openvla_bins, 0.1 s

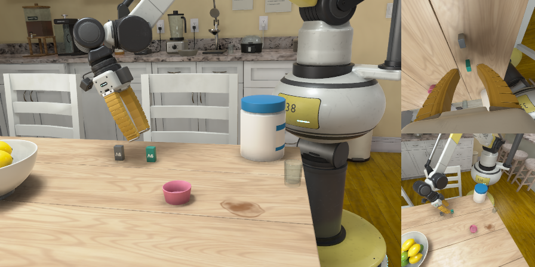R -152 1 877, 42 89 19, 22 -30 93, 45. Camera 327, -3 -96 -29

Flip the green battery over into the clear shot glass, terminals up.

130 132 129 128 128 128 102
